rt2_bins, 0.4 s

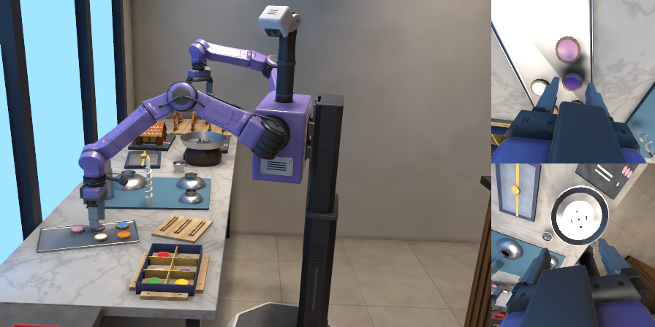R 477 -436 312, 0 0 -100, -66 -75 0, 94. L 596 353 40, 0 0 -100, 16 -99 0, 53. Base. Camera -119 1708 723, 16 -94 -31, -98 -18 3

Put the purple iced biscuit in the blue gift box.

0 128 128 128 128 128 128 0 128 129 118 128 128 128 111 128 128 128
